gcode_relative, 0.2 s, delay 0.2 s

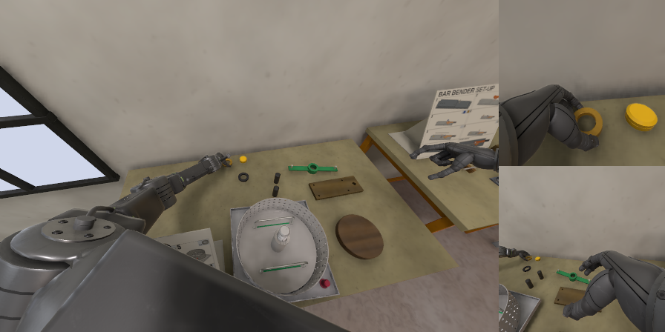R 575 -329 356, -25 59 -77, 92 38 0, 63, tips 13 2 104, 20 77 106, 5 77 105, -8 34 56, -18 33 50. L 633 357 13, 41 -34 -84, -63 -78 1, 33, tips 12 -6 105, 13 -68 105, 5 -37 59, -8 -34 53, -18 -33 48. Base. Head 21 52. Camera 125 26 724, 58 22 -78, 36 -93 0

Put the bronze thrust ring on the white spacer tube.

T1 G91 G1 X0.0 Y0.0 Z0.0 A0.0 B0.0 C0.0 S62.5
T2 G91 G1 X-11.4 Y-13.4 Z23.2 A0.1 B0.1 C-3.4 S18.4
T2 M100 (ring) 0.1 0.0 -1.0
T2 M100 (little) -0.5 0.5 -1.4
